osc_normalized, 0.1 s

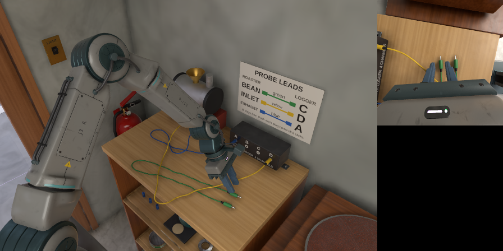R 568 -103 899, 8 -42 -90, -98 -19 0, 25. Base. Camera 45 -415 1629, 57 53 -63, 64 -76 -5

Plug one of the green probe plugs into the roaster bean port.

[-0.001, -0.003, -0.002, 0.000, 0.000, 0.000, 0.54, 0.000, 0.000, 0.000]
